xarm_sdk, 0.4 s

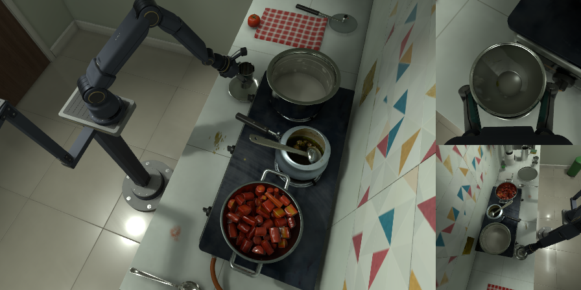R 542 389 94, 58 40 -71, 57 -82 0, 64. Camera 767 -422 1093, -20 41 -89, 94 35 -6
arm.set_servo_cartesian([542.0, 389.4, 94.4, 180.0, -45.0, 34.7])
arm.set_gripper_position(568)

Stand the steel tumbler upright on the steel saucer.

arm.set_servo_cartesian([542.1, 388.8, 90.7, 179.8, -45.1, 34.9])
arm.set_gripper_position(486)
